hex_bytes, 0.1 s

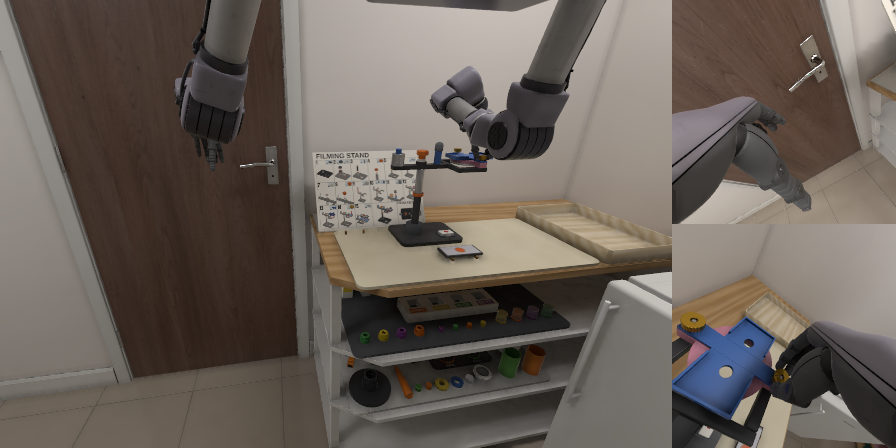R 451 168 967, 0 100 1, 98 0 19, 17, tips 15 29 124, 22 61 125, 5 61 126, -12 43 56, -28 39 51. L -367 199 957, 0 100 0, 19 0 -98, 96, tips 15 12 123, 26 -105 124, 5 -106 125, -16 -106 122, -40 -102 103. Base. Camera 471, 0 38 92, 100 -1 0

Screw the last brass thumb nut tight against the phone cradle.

8038058007FE8047C9F9B7F87C580F80D82880980082480E800800800800800800800800800800800800000800800800800800800800800800800800800800800800800800800
